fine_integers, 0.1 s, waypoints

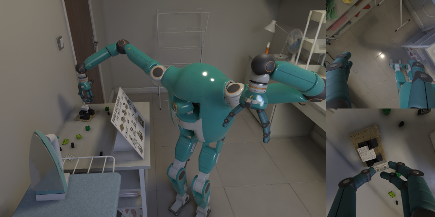R 286 -712 907, 1 -6 -100, -17 98 -6, 16, tips 0 -18 144, 12 23 147, -12 6 142. L 359 379 1152, 22 0 -98, 0 -100 0, 126, tips 0 75 145, 12 -74 147, -12 -74 147. Base. Camera 1057 548 1618, -69 -53 -49, -61 80 -1
28638,-71151,90652,-2662,31235,-922,1574,0,-1842,14440,1152,2309,14684,-1151,577,14215,35897,37909,115193,-31207,-19,-3511,12610,0,7514,14544,1151,-7407,14654,-1151,-7407,14654,0,0,0

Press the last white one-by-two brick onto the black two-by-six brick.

28701,-71187,90597,-2662,31235,-922,143,0,-588,13940,1152,235,13984,-1152,564,14219,35893,37906,115196,-31230,3,-3426,12610,0,7515,14544,1151,-7407,14654,-1152,-7407,14654,-23,1,-4
